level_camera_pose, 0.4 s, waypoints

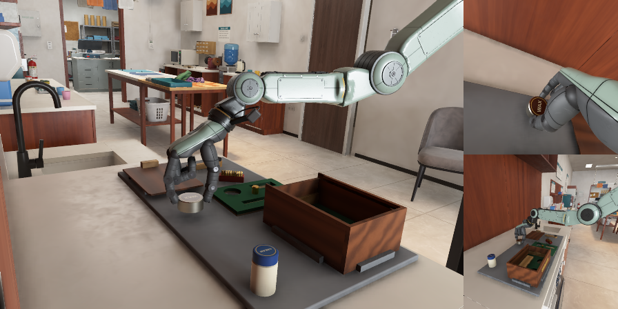R -75 307 722, 3 99 -17, -96 -2 -26, 31, tips 20 21 149, 19 90 150, 8 52 77, -14 50 70. Base. Camera 371, 1 28 96, 100 -4 0
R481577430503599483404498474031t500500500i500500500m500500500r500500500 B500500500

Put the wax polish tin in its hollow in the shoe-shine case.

R492561428505599484409498459016t501513498i501487498m500501499r500501498
